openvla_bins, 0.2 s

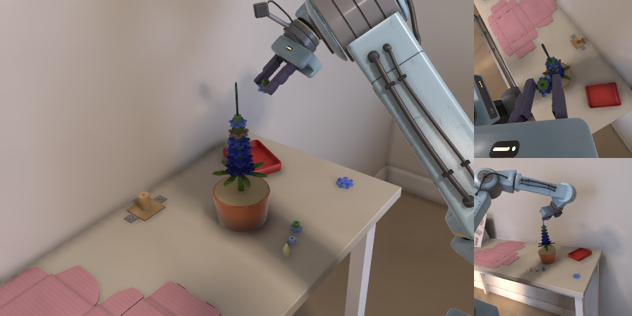R 47 -141 926, -67 74 8, -43 -47 77, 28. Camera 665, -4 -85 -53

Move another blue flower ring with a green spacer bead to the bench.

140 159 143 128 128 128 83
